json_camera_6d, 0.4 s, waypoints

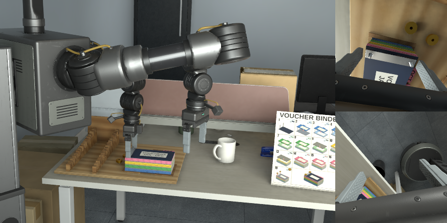R 89 108 1485, -3 96 27, -48 22 -85, 110. L -150 159 1860, -3 96 26, 14 -26 96, 110. Base. Camera 1489, 3 -96 -27
{"right": {"position": [0.089, 0.108, 1.485], "rotation": [0.877, 0.154, -0.454, -0.479, 0.220, -0.850], "gripper": 0.110}, "left": {"position": [-0.150, 0.159, 1.860], "rotation": [-0.990, -0.062, 0.128, 0.140, -0.256, 0.956], "gripper": 0.110}, "base": [0.000, 0.000, 0.000]}

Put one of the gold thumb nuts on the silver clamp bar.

{"right": {"position": [0.089, 0.107, 1.484], "rotation": [0.877, 0.153, -0.455, -0.479, 0.220, -0.850], "gripper": 0.110}, "left": {"position": [-0.174, 0.109, 1.865], "rotation": [-0.988, -0.071, 0.135, 0.149, -0.254, 0.956], "gripper": 0.070}, "base": [0.000, 0.000, -0.001]}
